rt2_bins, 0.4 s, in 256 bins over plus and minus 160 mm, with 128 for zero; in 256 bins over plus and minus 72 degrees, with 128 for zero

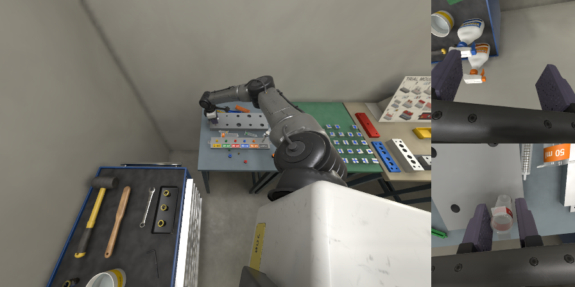R 384 -644 86, -25 -8 -97, -32 95 0, 31. L 338 487 578, 0 0 -100, 0 100 0, 94. Base. Head -71 60. Camera 182 -64 824, 16 -48 -86, -95 -32 0

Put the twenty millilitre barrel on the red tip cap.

0 128 128 128 128 128 128 219 128 128 128 128 128 128 0 128 128 128 128 128
